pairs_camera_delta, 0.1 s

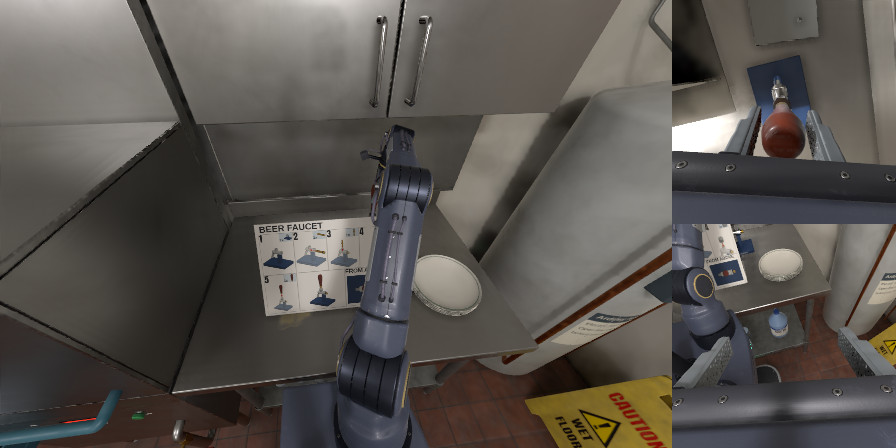R 326 359 24, 8 -14 99, 100 7 -7, 110. L 144 -104 831, -22 69 69, 21 -66 72, 46. Base. Head 84 42. Camera 707, 0 -74 -67

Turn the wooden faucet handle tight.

R: position x=+0 y=+0 z=+0 | L: position x=+0 y=+7 z=+6 rotation rx=+0.4 ry=-16.2 rz=-24.6 | base forward=+0 left=+0 turn_left=+0.0
